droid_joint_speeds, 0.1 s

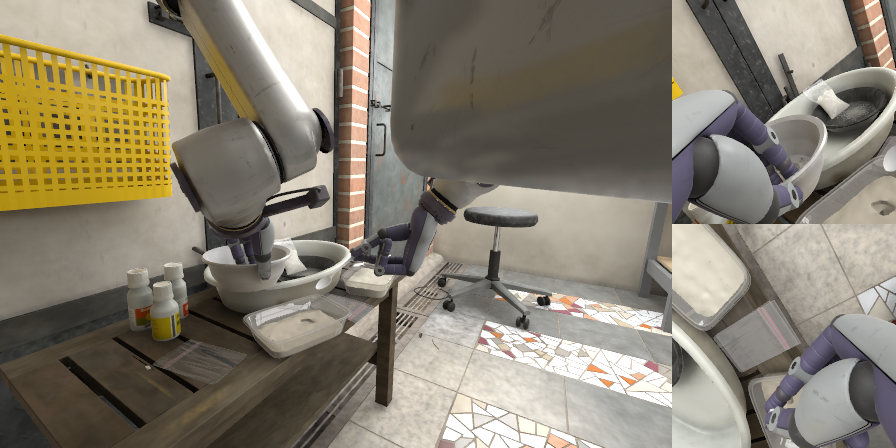R joints -14 88 75 97 12 24, 522 155 571, 34 91 -25, -3 -25 -97, 0, tips 17 43 137, 23 54 138, 6 33 81, -11 28 71. L joints 28 71 131 -11 -84 -13, 455 323 577, 39 -12 -91, -90 -27 -35, 0, tips 17 -43 136, 23 -59 138, 6 -56 136, -12 -58 134. Camera -32 275 739, 97 -13 -19, -13 -99 1

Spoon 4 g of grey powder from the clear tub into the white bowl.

[-0.03, 0.11, -0.21, -0.90, -0.04, 1.28, 1.00, 0.000, 0.000, 0.000, 0.000, 0.000, 0.000, 0.000, 0.000, 0.000, 0.000, 0.000, 0.000, -0.53, 0.13, -0.36, 0.88, 0.01, 0.42, 1.00, 0.000, 0.000, 0.000, 0.000, 0.000, 0.000, 0.000, 0.000, 0.000, 0.000, 0.000, 0.000]
